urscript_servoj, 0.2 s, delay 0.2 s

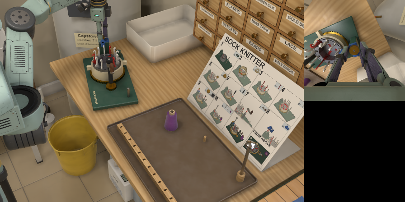R joints -79 113 101 62 65 92 -127, 650 472 140, 0 0 -100, 56 83 0, 31. Torso joints 608. Base. Camera 195 -811 1016, 35 64 -68, 88 -47 2
servoj([-1.3854, 1.9732, 1.7652, 1.0794, 1.1275, 1.5984, -2.2093])
rq_move(189)
set_torso([0.608])
set_base([0.000, 0.000, 0.0000])

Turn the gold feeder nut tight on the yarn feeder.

servoj([-1.3744, 2.0129, 1.8378, 1.0790, 1.0599, 1.5632, -2.8877])
rq_move(255)
set_base([0.000, 0.000, -0.0005])
